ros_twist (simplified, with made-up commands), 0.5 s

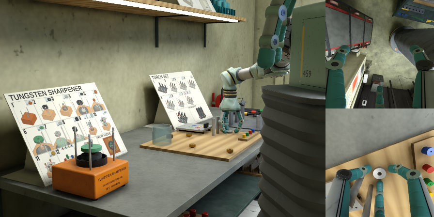R 18 -813 28, 0 0 -100, 2 100 0, 44, tips 0 -30 147, 26 15 147, -26 15 146. L 346 356 387, 0 0 -100, 0 -100 0, 142, tips 0 82 147, 71 -41 147, -71 -41 147. Base. Camera 604 796 397, -17 -97 -16, -99 17 0

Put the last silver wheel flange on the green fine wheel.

right_twist: {linear: {x: 0.000, y: 0.000, z: 0.000}, angular: {x: 0.00, y: 0.00, z: 0.00}}
right_gripper: {position: 0.028}
right_thumb: {thumb_x: 0.000, thumb_y: 0.020, thumb_z: 0.001}
right_index: {index_x: -0.018, index_y: -0.010, index_z: 0.000}
right_middle: {middle_x: 0.018, middle_y: -0.010, middle_z: 0.000}
left_twist: {linear: {x: 0.000, y: 0.001, z: 0.000}, angular: {x: 0.00, y: 0.00, z: 0.00}}
left_gripper: {position: 0.142}
left_thumb: {thumb_x: 0.000, thumb_y: 0.000, thumb_z: 0.000}
left_index: {index_x: 0.000, index_y: 0.000, index_z: 0.000}
left_middle: {middle_x: 0.000, middle_y: 0.000, middle_z: 0.000}
cmd_vel: {linear: {x: 0.000, y: 0.000}, angular: {z: 0.000}}
